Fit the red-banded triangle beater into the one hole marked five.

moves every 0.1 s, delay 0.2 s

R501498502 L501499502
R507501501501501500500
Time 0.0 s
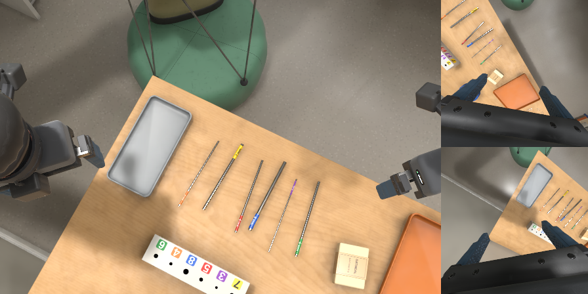C577 R446651276500600500595500532110e334619330 L572659276500600500595500532110e647624377

R516505500502503501494
R528510500504505502500
R539515499505507502490e536482476
R543518498506509501500e540482475 L501499501
R544519499506510501486e542487473
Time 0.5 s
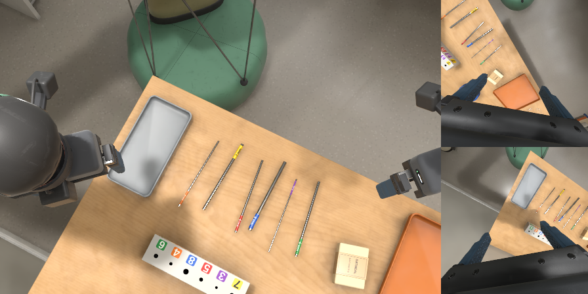C577 R458656276498600506597500524094e344614324 L572659276500600500595500532110e647624377

R543520499507509501500e542491472
R543522499507510500483e544494471
R542523499507510500500e541498473 L500498501
R542525500508510500482e543502472
R541526500508511500500e541506473 L500499501
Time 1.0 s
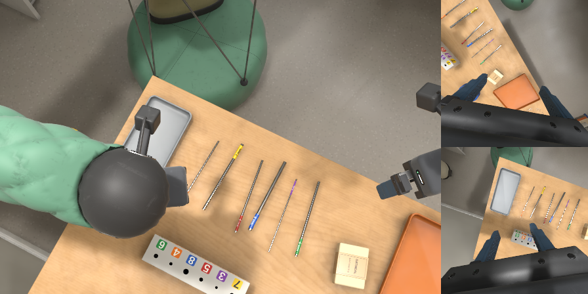C577 R481669274499598520600500506063e365608311 L572659276500600500595500532110e647624377

R539527499508511499486e539509475
R538531499508512499500e537513475
R536533500508512498500e533518475
R531535500509512498500e528522476
R526538501509512497500e523525478
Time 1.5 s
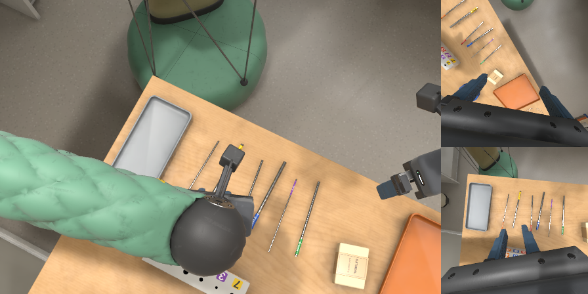C577 R503686273505593535599500484031e384612299 L572659276500600500595500532110e646624377

R520538501507511497500e517526481
R513534501506509498497e512526484
R507527501505507498500e508523487
R503519501503504498500e505517491
R501512501501502499500
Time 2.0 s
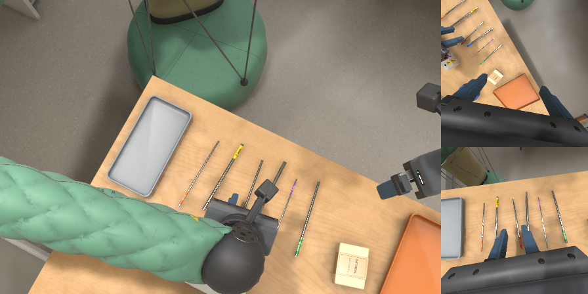C577 R513706273516587546594501466028e390623291 L572659276500600500595500532110e647624377

hold
hold
hold
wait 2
R498497502
hold
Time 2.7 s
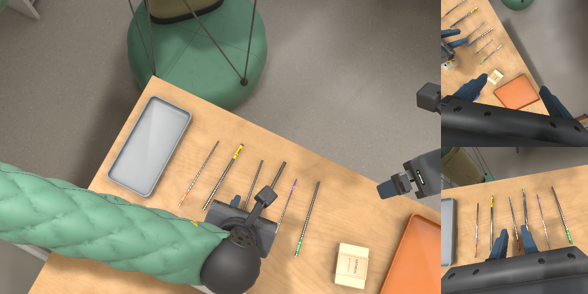C577 R514709273517587547593500465028e390625290 L572659276500600500595500532110e647624377

L500498502
hold
hold
R501504503500501500496
R502510506
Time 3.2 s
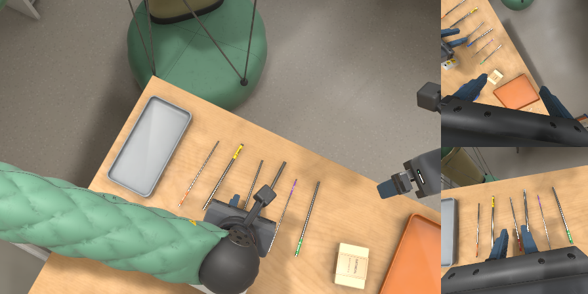C577 R513709273517587547593500465028e390625290 L572659277500600500595500532110e647624377

R503515508
R503516507
R502513504e508508494
R501510503
R500506502
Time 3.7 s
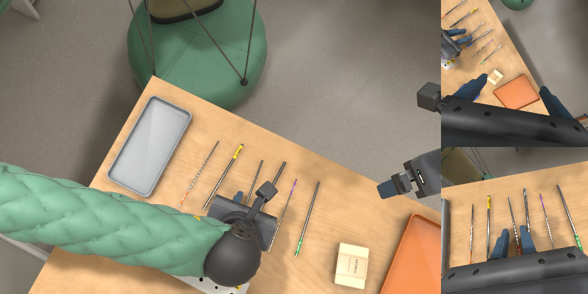C577 R515716276518587547593500464024e391627289 L572659276500600500595500532110e647624377

R500503502
hold
R500500501500501500477
hold
R499500501500500500500
hold
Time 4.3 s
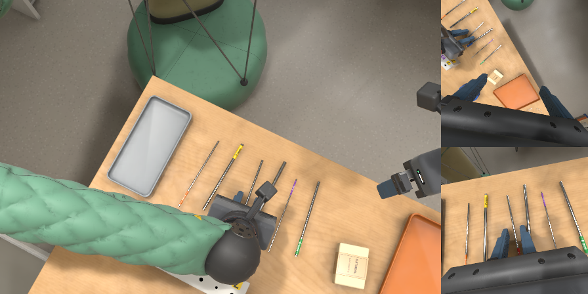C577 R515718276518587547593500463023e391628288 L572659277500600500595500532110e647624377

hold
hold
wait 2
R500492501496499501500
R499482499492498503500
R498472495488497505500e512473508
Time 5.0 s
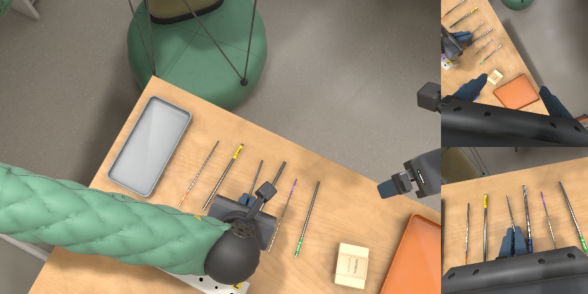C577 R515718276518587546593500463004e391627289 L573659277500600500595500532110e647624377

R497467490485496506500e514466512
R496466486483496506500e513468513
R494470484483497505500e510473512
R492472482483496505500e509474512 L499499500
R490474481483496505500e505485508
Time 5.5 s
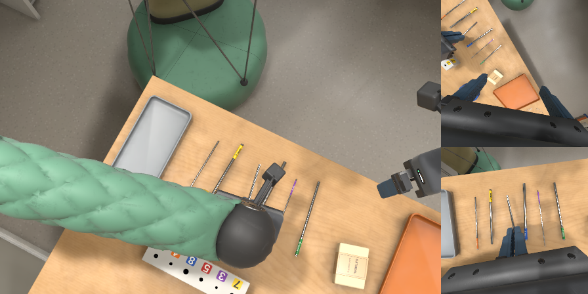C577 R514703271507597523595500469004e394609297 L573659277500600500595500532110e647624377

R489476480483496505500e500496503
R489478480483496505500e500494504
R489479480483496504500e503488507
R489480480483496504500e503487508
R489483481483496504500e499496503
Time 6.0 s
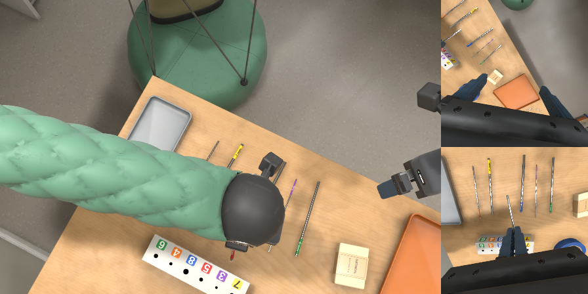C577 R508691259498600491597500477004e393600303 L572659276500600500595500532110e647624377

R488485482483497503500e495505498
R488487481482497503500e494504499
R488489483483496503500e494506498
R488490484482496503500e491511495
R488492486482496502500e493508497
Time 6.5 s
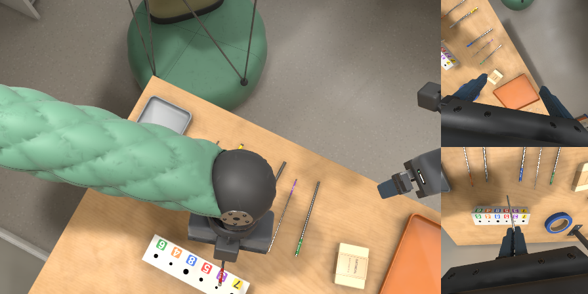C577 R502683248493591459599500483004e388599306 L572659276500600500595500532110e647624377

R489494487483496502500e496504499
R490496489483496502500e494511495
R490499492482496502500e491519491
R491502494483496501500e493518491
R493504498484497501500e494521489
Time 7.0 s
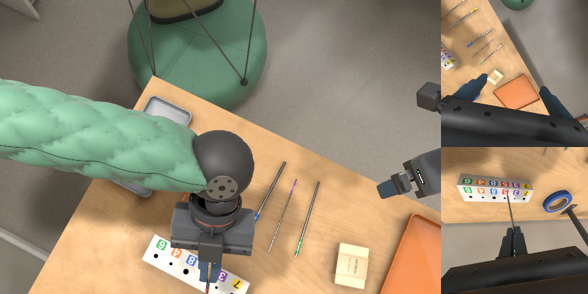C577 R496680241494573431600500491004e380604305 L572659277500600500595500532110e647624377

R495505501485497501500e494525487
R498505503488497500500e498520489
R499503504492498500500
R500503504
R500504503499500500500
